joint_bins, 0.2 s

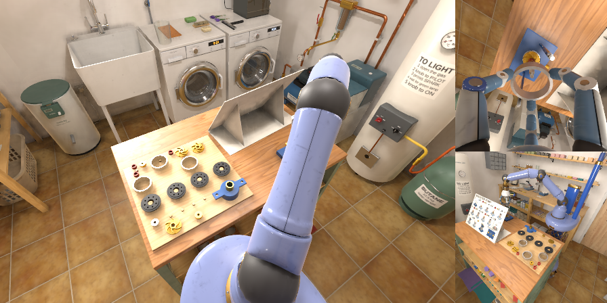R joints 51 47 -2 63 2 70 -55, 423 -464 170, 1 0 -100, 100 3 1, 66, tips 0 -41 147, 36 21 147, -35 21 146. Torso joints 592. Base. Head -29 49. Camera 9 113 754, 58 -32 -75, -48 -88 0

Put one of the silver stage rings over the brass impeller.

128 131 128 131 128 122 128 93 128 128 128 128 128 128 128 128 128 128 128 128 128 128 128
